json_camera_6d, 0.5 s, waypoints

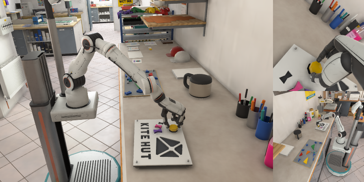R 208 190 1225, 5 90 43, 100 -4 -4, 25, tips 21 34 176, 22 97 178, 9 64 89, -15 61 79, -31 59 72. Base. Camera 764, -4 -90 -43
{"arm": {"position": [0.208, 0.190, 1.225], "rotation": [0.017, -0.430, 0.903, 0.999, -0.038, -0.036], "gripper": 0.025, "thumb": [0.021, 0.034, 0.176], "index": [0.022, 0.097, 0.178], "middle": [0.009, 0.064, 0.089], "ring": [-0.015, 0.061, 0.079], "little": [-0.031, 0.059, 0.072]}, "base": [0.000, 0.000, 0.000]}

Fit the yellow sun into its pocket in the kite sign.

{"arm": {"position": [0.208, 0.189, 1.227], "rotation": [0.027, -0.430, 0.902, 0.998, -0.033, -0.045], "gripper": 0.009, "thumb": [0.022, 0.043, 0.174], "index": [0.023, 0.089, 0.176], "middle": [0.009, 0.064, 0.089], "ring": [-0.015, 0.061, 0.079], "little": [-0.030, 0.059, 0.073]}, "base": [0.001, -0.001, -0.001]}
